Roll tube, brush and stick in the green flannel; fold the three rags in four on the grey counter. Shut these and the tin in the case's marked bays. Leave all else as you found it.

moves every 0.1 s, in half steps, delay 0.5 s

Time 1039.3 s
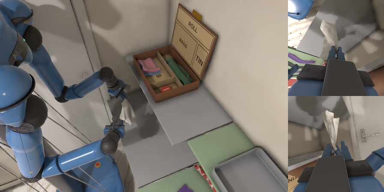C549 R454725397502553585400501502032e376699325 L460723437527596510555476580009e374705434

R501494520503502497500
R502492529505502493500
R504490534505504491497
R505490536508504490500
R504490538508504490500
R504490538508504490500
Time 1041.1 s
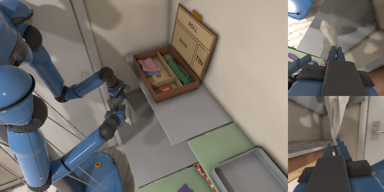C549 R457719420516538591402518510029e385700315 L460723437527596510555476580009e374705434

hold
R500502504
R501502509
R501504513
R502506516500502500497
R504506517
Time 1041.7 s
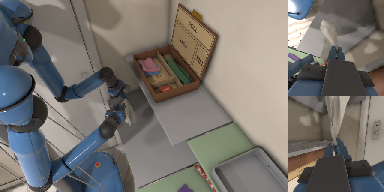C549 R457718421517538591402519510026e386700315 L460723437527596510555476580009e374705434

R502504516
R503504514
R504504512
R503504510
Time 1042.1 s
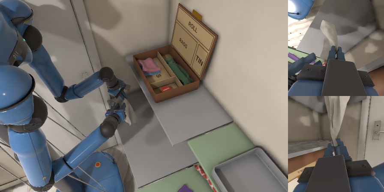C549 R457719423517538591402519510026e388701316 L460723437527596510555476580009e374705434

R500502506
R499500504
hold
hold
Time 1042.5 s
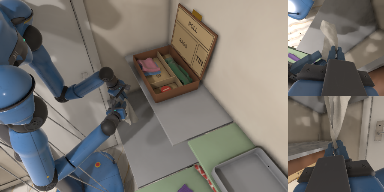C549 R458720426518537591402519511023e390702317 L460723437527596510555476580009e374705434

R504500500
R506498500500500500477
R504498500
hold
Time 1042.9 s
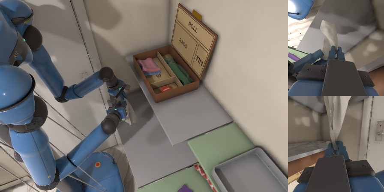C549 R458721428517538591402519511023e392702317 L460723437527596510555476580009e374705434

hold
hold
hold
hold
hold
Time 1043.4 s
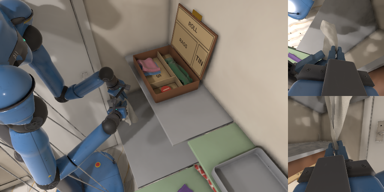C549 R459721428517537591402519511013e392702318 L460723437527596510555476580009e374705434

hold
hold
hold
hold
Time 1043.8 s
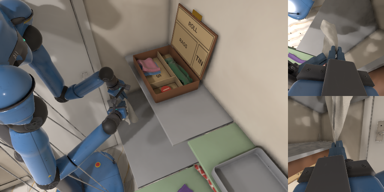C549 R459721428518537591402519511002e392702318 L460723437527596510555476580009e374705434

R500500496497498497500 L501500496497502497500
R503500493494496493500 L505500493494506493500
R504498491492496493500 L506500490490510492500
R506496490490496492500 L507502488488512491500
R507496488488494491500 L508502486488514491500
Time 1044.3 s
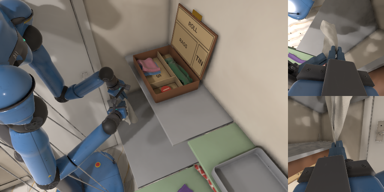C549 R459721428518537591402519511002e392702318 L460723437527596510555476580009e374705434

R508496486487494490500 L506502485487514489500
R508496486487496490500 L506502485487512489500
R509496488487496490500 L506502485488512491500
R509496488486496492500 L508502484488514491500
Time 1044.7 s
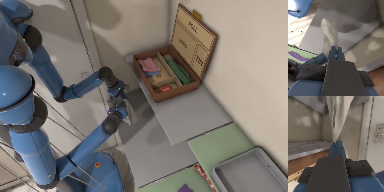C549 R460721426517540590403523508002e392702318 L461723435531595505558477578009e372705434

R509496488488496493500 L508502484487514489500
R507496488488494493500 L506502485487514489500
R507496488485494494500 L506500485487514490500
R507494488485496494500 L508500486487512490500
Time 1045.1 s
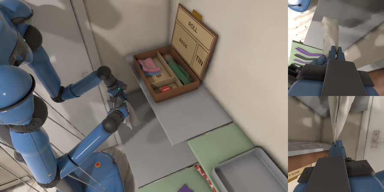C549 R461720423517547586405530502002e392702320 L462724432538592493564479574009e368705434

R508494490485496494500 L508502486489512489500
R508494490485496494500 L506502485489514489500
R508494490484496496500 L507500483487514490500
R508496490484496496500 L506500485487512490500
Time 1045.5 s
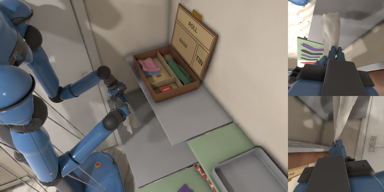C549 R463719420517555582406535495002e394703322 L464725429544588480570481569009e365705434

R506496490484496496500 L506500485489512489500
R505494491484496496500 L507500483489514489500
R507494492484496498500 L507500483487514490500
R505498491486498499500 L506500485487514490500
